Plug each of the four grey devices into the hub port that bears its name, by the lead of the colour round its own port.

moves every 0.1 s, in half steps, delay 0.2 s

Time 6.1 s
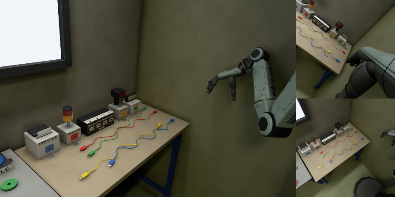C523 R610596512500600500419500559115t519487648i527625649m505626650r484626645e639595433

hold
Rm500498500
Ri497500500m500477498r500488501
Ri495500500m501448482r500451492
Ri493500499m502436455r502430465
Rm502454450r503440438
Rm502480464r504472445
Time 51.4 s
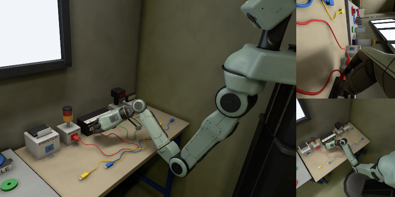C523 R448654485437566541440492420005t519538649i522570650m508554575r486552567e556660442

R498500500502502500500
R494500503504506499500
R490500503504510499500
R490500501504512501500
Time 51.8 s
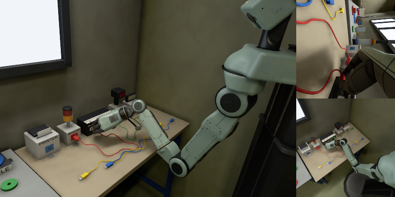C523 R448654486437566542439493421005t519538649i522570651m508554575r486552567e556660442

R494500501504508501500
R498500500
hold
hold
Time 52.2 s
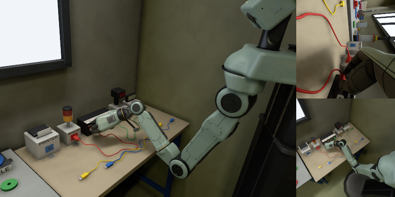C523 R446654486440564548434495425005t519538649i522570651m508554575r486552567e556661440

R499498504495488497500
R499496508491476495500
R499496508492482497500t501509498i501491497
R497500507t501511497i501489496
R496500503t501508498i501492497
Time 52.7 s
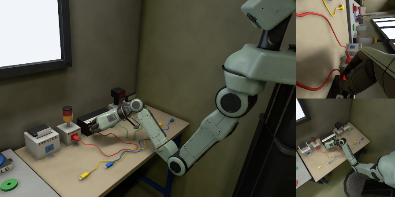C523 R446654487437566541441493420005t519538649i522570651m508554575r486552567e554659444

R496500501t501509498
R494502503
R495502505t501510497i501491497
Rt501512497i501490497
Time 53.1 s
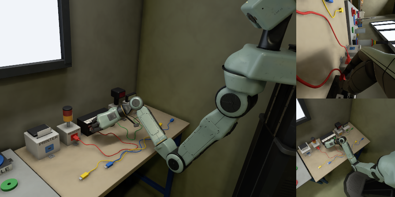C523 R446654487437568538443492418005t519538649i522570650m508554575r486552567e553658446

Rt501513496i502488496
Rt501515496i502486496
Rt502517495i503484494
R498500502t502518495i503482494
